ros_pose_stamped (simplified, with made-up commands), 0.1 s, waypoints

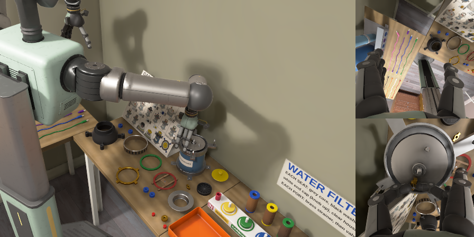R 495 -408 158, 3 0 -100, -100 -3 -3, 7, tips 0 -16 129, 23 89 140, 0 10 131, -23 77 145. L 477 236 472, 0 0 -100, 0 -100 0, 126, tips 0 76 145, 23 -74 147, 0 -74 147, -23 -74 147. Base. Camera -635 -915 1201, 71 36 -60, 50 -86 7
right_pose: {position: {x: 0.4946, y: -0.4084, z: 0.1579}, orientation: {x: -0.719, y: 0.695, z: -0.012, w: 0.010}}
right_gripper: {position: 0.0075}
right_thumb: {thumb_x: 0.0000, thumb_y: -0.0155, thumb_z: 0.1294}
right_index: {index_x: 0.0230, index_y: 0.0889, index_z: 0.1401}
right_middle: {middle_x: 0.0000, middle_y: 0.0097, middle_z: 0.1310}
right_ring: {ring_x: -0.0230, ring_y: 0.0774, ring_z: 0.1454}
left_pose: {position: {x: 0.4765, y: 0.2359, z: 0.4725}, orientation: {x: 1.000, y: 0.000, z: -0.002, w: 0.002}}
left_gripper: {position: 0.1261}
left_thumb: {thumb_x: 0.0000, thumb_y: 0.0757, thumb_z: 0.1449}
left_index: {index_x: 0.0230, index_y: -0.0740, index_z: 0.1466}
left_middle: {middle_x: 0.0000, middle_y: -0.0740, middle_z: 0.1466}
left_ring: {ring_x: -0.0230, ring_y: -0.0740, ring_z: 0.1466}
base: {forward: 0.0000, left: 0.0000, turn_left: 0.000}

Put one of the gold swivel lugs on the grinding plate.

right_pose: {position: {x: 0.4943, y: -0.4086, z: 0.1575}, orientation: {x: -0.719, y: 0.695, z: -0.009, w: 0.008}}
right_gripper: {position: 0.0000}
right_thumb: {thumb_x: 0.0000, thumb_y: -0.0115, thumb_z: 0.1274}
right_index: {index_x: 0.0230, index_y: 0.0893, index_z: 0.1400}
right_middle: {middle_x: 0.0000, middle_y: 0.0037, middle_z: 0.1280}
right_ring: {ring_x: -0.0230, ring_y: 0.0773, ring_z: 0.1454}
left_pose: {position: {x: 0.4765, y: 0.2362, z: 0.4724}, orientation: {x: 1.000, y: 0.000, z: 0.000, w: 0.000}}
base: {forward: 0.0003, left: 0.0004, turn_left: 0.000}
